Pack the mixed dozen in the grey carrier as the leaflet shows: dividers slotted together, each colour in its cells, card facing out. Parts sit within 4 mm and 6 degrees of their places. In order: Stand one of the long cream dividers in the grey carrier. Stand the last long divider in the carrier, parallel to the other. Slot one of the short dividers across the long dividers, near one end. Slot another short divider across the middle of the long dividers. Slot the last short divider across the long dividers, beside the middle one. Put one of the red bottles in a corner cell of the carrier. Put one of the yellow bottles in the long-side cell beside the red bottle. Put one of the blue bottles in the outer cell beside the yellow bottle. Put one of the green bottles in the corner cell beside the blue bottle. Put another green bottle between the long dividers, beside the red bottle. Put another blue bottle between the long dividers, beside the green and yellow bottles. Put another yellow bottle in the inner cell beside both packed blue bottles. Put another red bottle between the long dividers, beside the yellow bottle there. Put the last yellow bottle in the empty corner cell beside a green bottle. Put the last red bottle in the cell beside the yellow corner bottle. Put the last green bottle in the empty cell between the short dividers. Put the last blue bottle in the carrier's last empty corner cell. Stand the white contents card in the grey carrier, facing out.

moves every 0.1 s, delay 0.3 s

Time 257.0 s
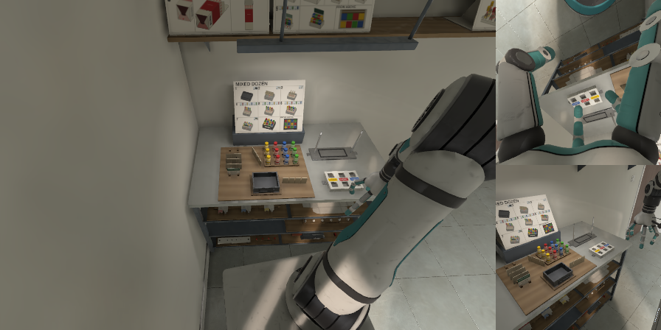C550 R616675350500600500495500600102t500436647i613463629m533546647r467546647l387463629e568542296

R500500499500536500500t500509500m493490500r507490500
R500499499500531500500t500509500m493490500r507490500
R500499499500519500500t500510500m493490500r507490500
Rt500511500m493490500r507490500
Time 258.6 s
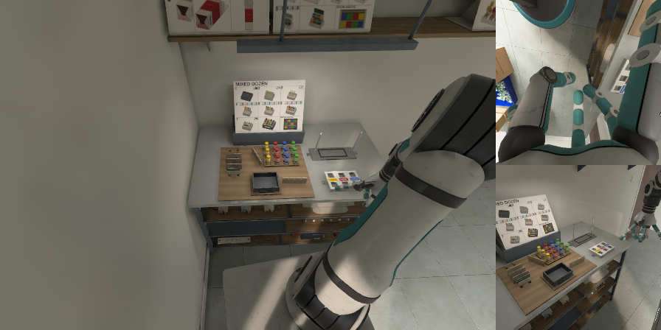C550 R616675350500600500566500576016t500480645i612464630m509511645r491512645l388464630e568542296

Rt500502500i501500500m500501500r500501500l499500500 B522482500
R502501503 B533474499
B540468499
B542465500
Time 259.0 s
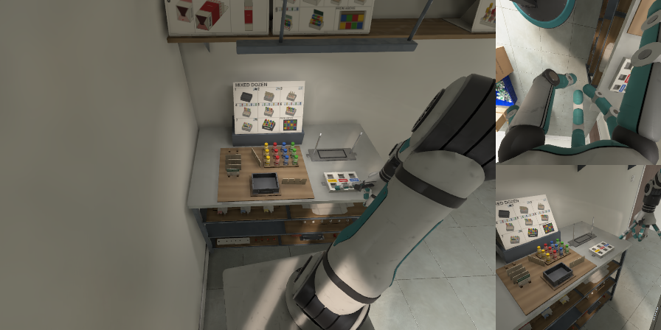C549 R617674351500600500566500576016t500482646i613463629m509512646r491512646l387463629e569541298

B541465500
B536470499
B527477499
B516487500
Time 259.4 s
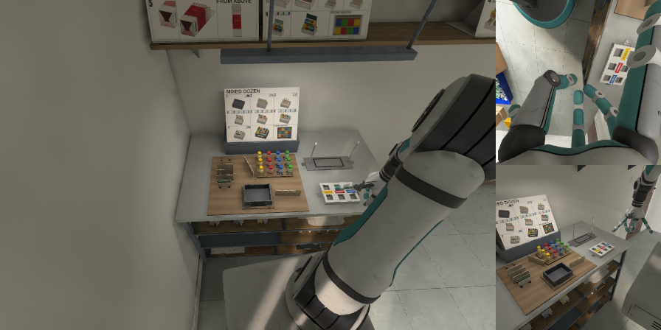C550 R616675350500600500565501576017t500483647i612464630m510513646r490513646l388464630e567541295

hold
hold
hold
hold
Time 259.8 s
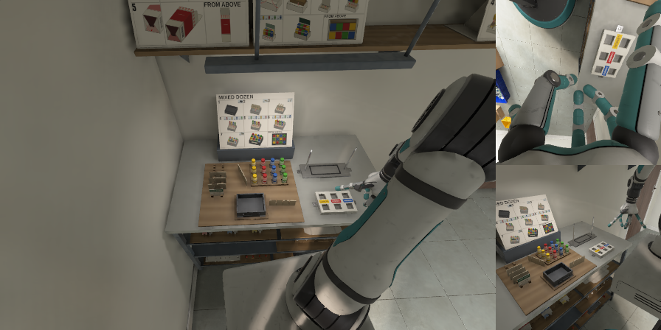C550 R615675349500600500566501576017t500483647i612464630m510513646r490514646l388464630e566541294

hold
hold
hold
hold
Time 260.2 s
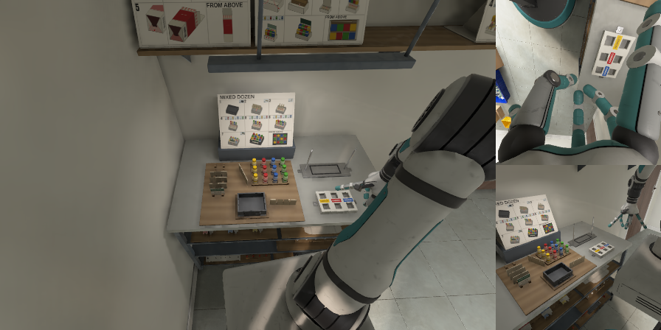C550 R616675350500600500565500576017t500483647i612464630m510513646r490514646l388464630e568541296

R493501502500498500500
R485504506500496500500
R473508511500493500500
R462511516500490500500
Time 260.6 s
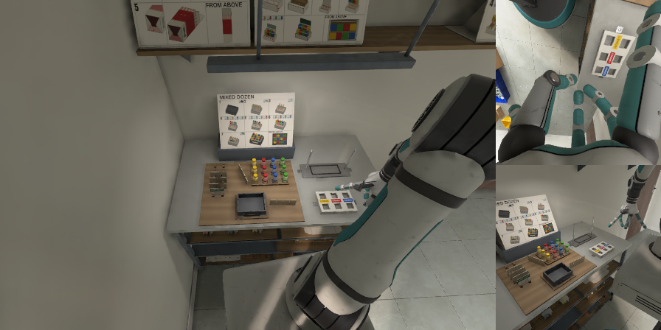C550 R615675351500600500565501576017t500483647i612464630m510513646r490514646l388464630e567541296

R456513518500488500500
R456514519501487500500
R456516518501487500500
R456517518500488501500
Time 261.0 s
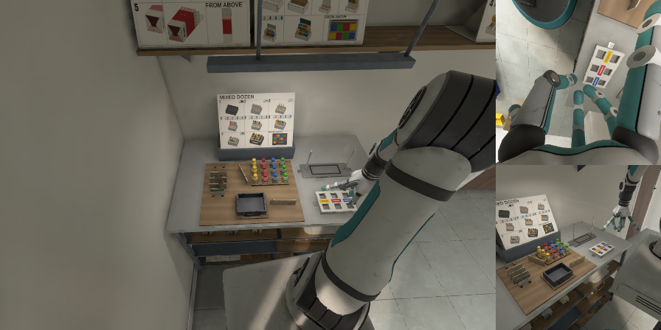C550 R600680357500600499553501585017t500483647i612464630m510513646r490514646l388464630e563542300

R456517518500488501500
R457518518501488501500
R458520518501488500500
R458521518501488500500
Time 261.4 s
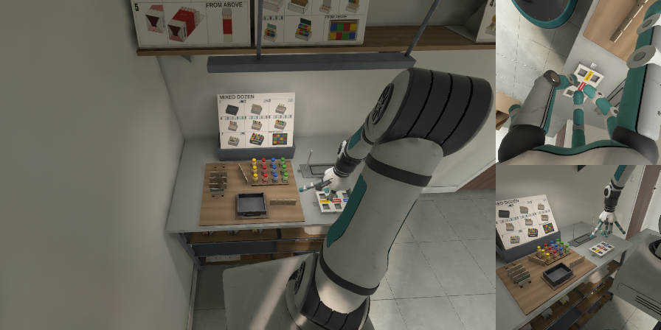C550 R581688366500600499536501593017t500483647i612464630m510513646r490514646l388464630e558544308

R458522518501488501500
R459522517501488501500
R461522516500489501500
R464521515500490501500
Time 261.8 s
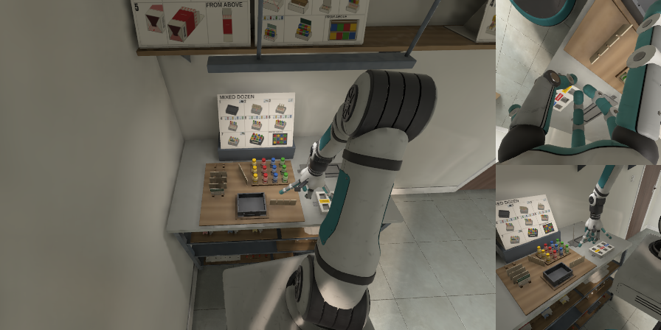C550 R562697374501600500518500598017t500483647i612464630m510513646r490514646l388464630e551550319

R473515511501492501500
R483509506501495500500
R493504502
R499500501
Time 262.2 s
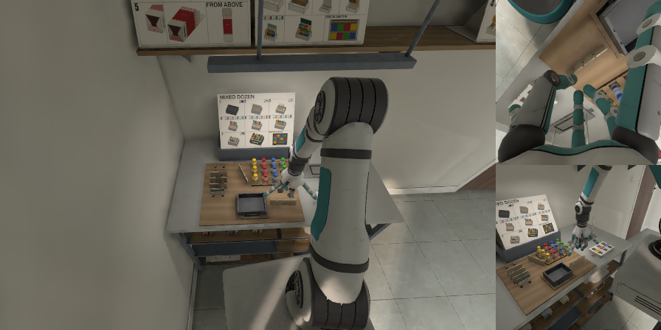C550 R546706381500600500503500600017t500483647i612464630m510513646r490514646l388464630e545557327

hold
R501499499
hold
hold
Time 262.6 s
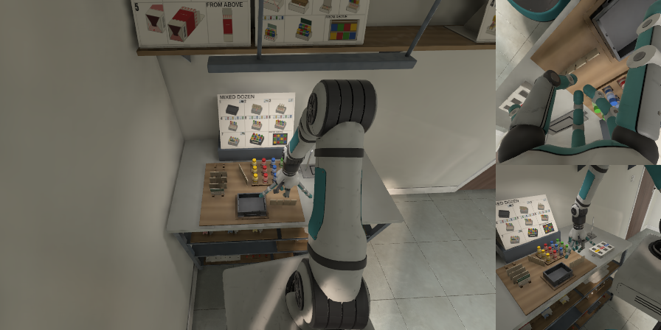C550 R544708382500600500501500600017t500483647i612464630m510513646r490514646l388464630e543558328

R501499499
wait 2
R502505499
R503513499
R503524498500499501500
R504531498
R504527498500500500500
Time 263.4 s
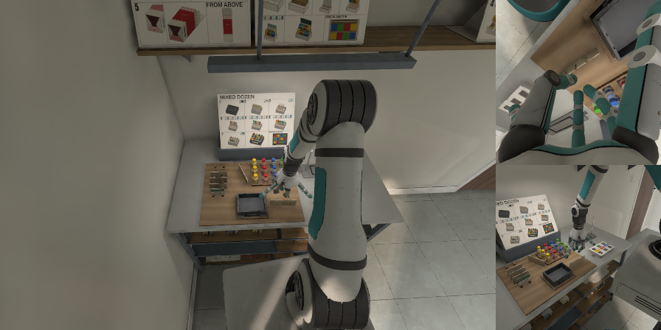C550 R545709382500600500502500600017t500483647i612464630m510513646r490514646l388464630e544560330

R502517499
R501507498
hold
hold
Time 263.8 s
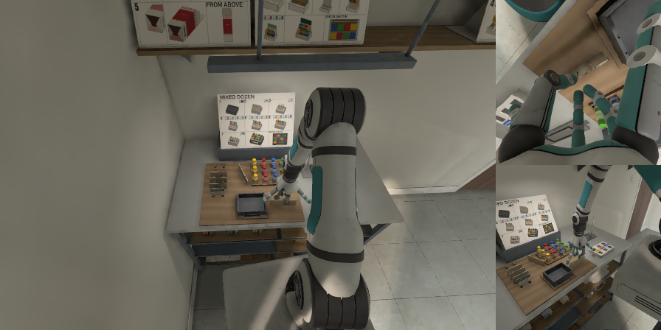C550 R546721381500600500501500600017t500483647i612464630m510513646r490514646l388464630e544567336

hold
R501504500
R501508500t500501500i501499499m499499500r501499500l499499499
R500510499t500503498i500500499m499498499r501498499l500500499
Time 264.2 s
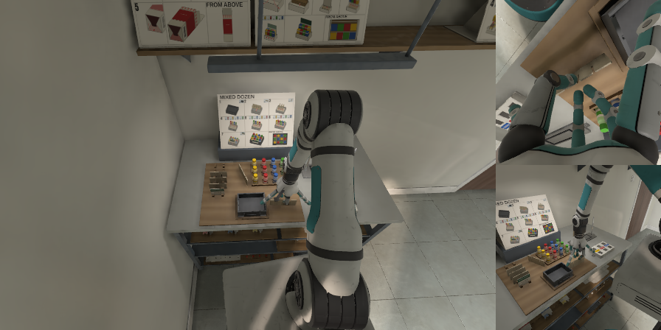C550 R546722381500600500501500600017t500483647i612464630m510513646r490514646l388464630e545568337

R500510499t500502500i501499499m500499500r500499500l499499499
R500508499t500504500m498497500r502497500
R501505499
Rt500505500m497497500r503497500
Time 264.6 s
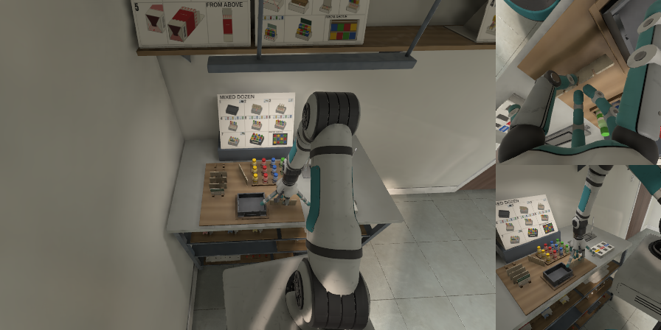C550 R546726381500600500501500600014t500485646i611464630m509512646r491513646l389464630e545571339

Rt500505500m497496500r503496500
Rt500505500m497496500r503496500
Rt500505500m497496500r503496500
Rt500500499m497497501r505494502
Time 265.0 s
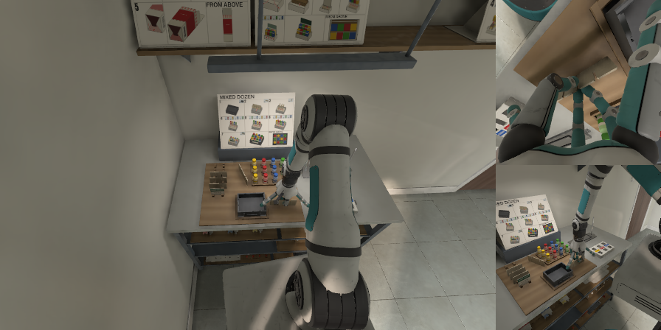C550 R546728381500600500501500600008t500489647i613463629m507510647r493510647l387463629e545572340

Rt500503498m497497498r503497498
R500499499t500505497i496501503m496496496r504496495l503501503
R499491499i494502505l506502505
R497481499t500506497i494502505m495495496r504495495l506502506
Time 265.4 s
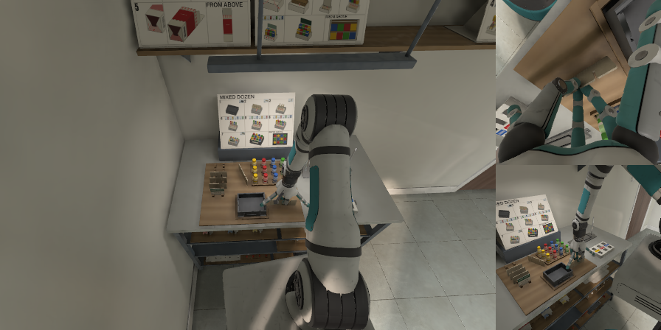C550 R546728381500600500501500600004t500491647i613463629m507508649r493508651l387463629e545572340

R489468499t500505498i494502505m496495497l505502504
R478460501500499499500i494502505l506502504
R464466501500498499500i494502505r505495497l505502504
R453477502500498499500l506502504
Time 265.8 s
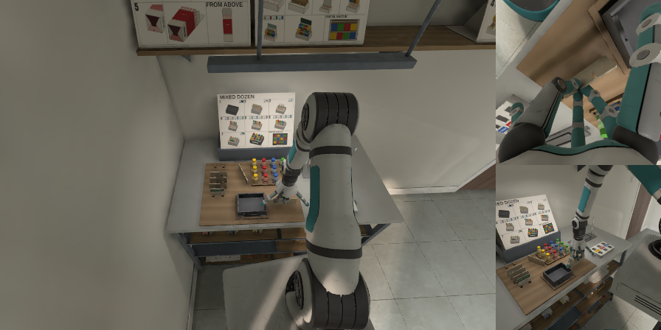C550 R545722381500600500501500600002t500493646i607465634m506508647r493508648l393465634e543566335

R447487502500498499500i498501501l505502503
R447493502500498499500i501500499l503501502
R451499502500498499500l502501501
R458505501500498500500i499501501
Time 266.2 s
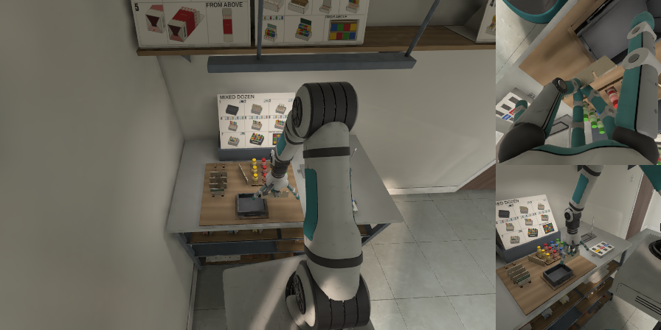C550 R527709382502600500498500600002t500493647i601467639m506508648r494508648l399467639e532560329

R473512501500498500500
R488514501
R498509499
R501502499i500500499
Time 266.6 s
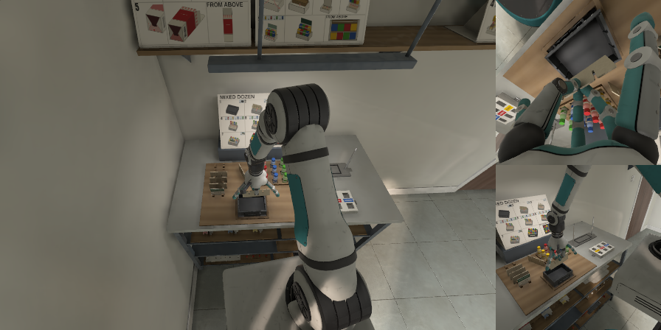C550 R507710383504600500495500600002t500493647i601467639m507508648r494508648l403468641e522563330

hold
Ri499500500
hold
R501501499501501502500
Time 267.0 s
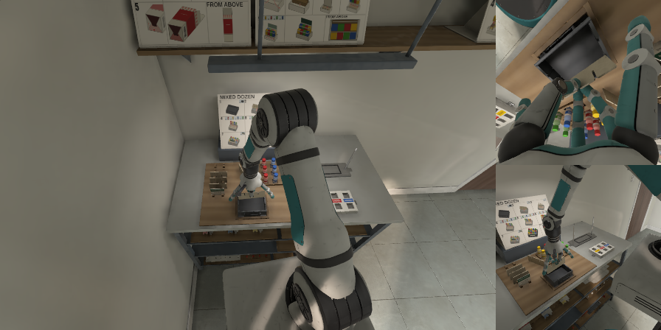C550 R505714383504600500495500600002t500493647i599468640m507508648r494508648l403469641e520565331

R502502499502501503500
R503502499503501503500
R502503499503501503500
R501504499
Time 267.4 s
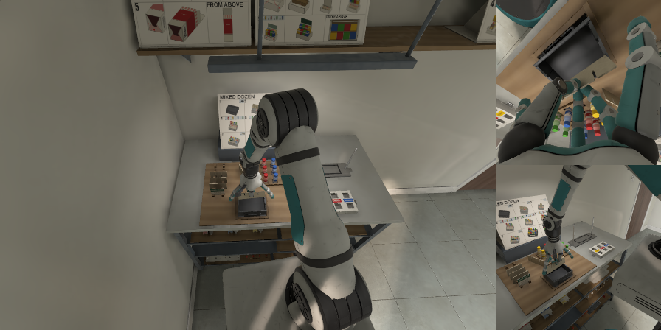C550 R505715383502600501496499600002t500493647i598468640m507508648r494508648l403469641e521565331

R501505500
R500506500
R500505499500500501500
R502505498500500503500
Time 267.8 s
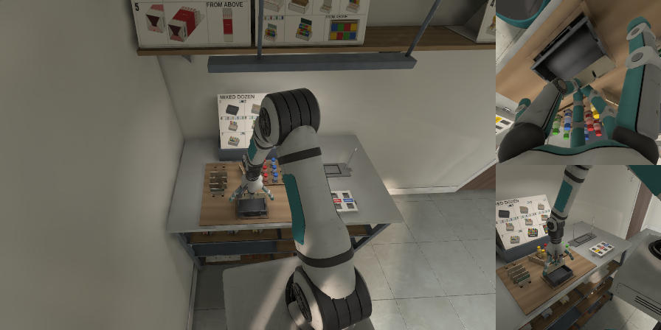C550 R505716383499600504497496600002t500493647i598468640m507508648r494508648l403469641e521566332

R504505499500500504500
R503503500
hold
R501499499
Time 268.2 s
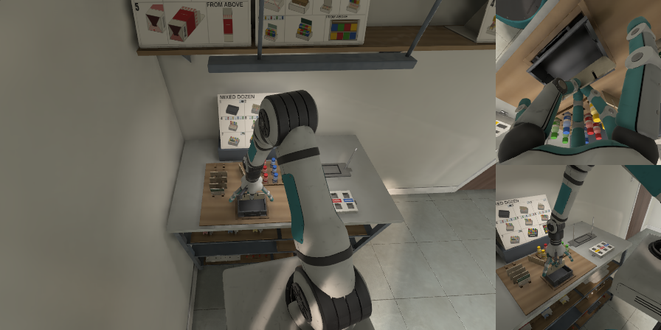C550 R506719383496600504497496600002t500493647i598468640m507508648r494508648l403469641e522567334

hold
R501500499
R501504499
R501508499
